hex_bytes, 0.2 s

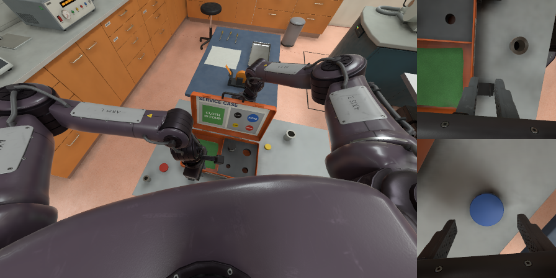R 191 649 507, -10 99 -5, -43 0 90, 83. L -26 554 148, 17 98 -4, -26 1 -97, 22. Base. Head -10 62. Camera 1500, 0 88 47, 100 0 0

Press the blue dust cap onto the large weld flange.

8008008008008008003FA800800800800800800CD5800800800800800
